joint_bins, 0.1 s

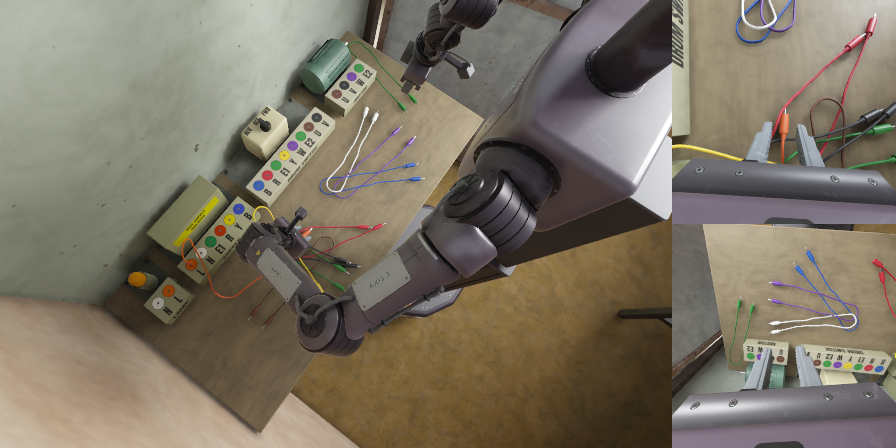R joints 148 -1 -142 136 -26 11 -162, 332 -91 1145, 12 -6 -99, -15 99 -8, 30. L joints 26 59 -62 76 -57 7 173, 359 313 858, -8 -44 -90, -98 17 0, 30. Torso joints 929. Base. Camera 173 486 1939, 11 -23 -97, -81 -59 5

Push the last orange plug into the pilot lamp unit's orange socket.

128 128 128 128 128 128 128 69 127 125 128 125 129 126 126 70 128 128 128 128
